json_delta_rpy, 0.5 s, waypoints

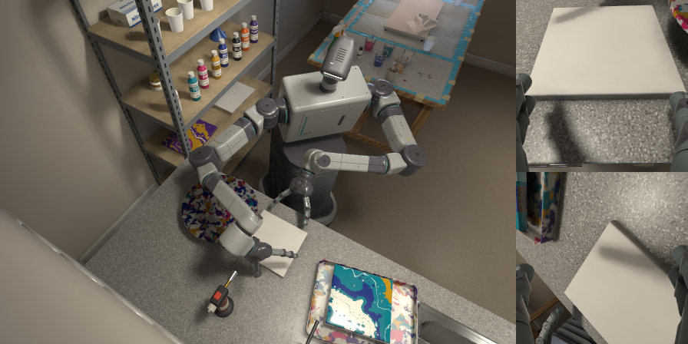R 667 -378 996, 11 52 -85, -10 -84 -53, 126, tips 0 -75 145, 12 74 147, -12 74 147. L 480 -265 960, 59 -58 -56, -73 -68 -7, 126, tips 0 75 145, 12 -74 147, -12 -74 147. Camera 1010 -521 2035, -57 14 -81, 24 97 0

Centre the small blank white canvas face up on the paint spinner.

{"right": {"position": {"x": -1.9, "y": 0.8, "z": -18.8}, "thumb": {"thumb_x": 0.0, "thumb_y": -0.1, "thumb_z": -0.1}, "index": {"index_x": 0.0, "index_y": -0.1, "index_z": 0.0}, "middle": {"middle_x": 0.0, "middle_y": -0.1, "middle_z": 0.0}}, "left": {"position": {"x": 2.1, "y": -3.7, "z": -19.3}, "rotation": {"roll": 0.4, "pitch": -0.2, "yaw": 0.0}, "index": {"index_x": 0.0, "index_y": -0.2, "index_z": 0.1}, "middle": {"middle_x": 0.0, "middle_y": 0.6, "middle_z": 0.3}}}
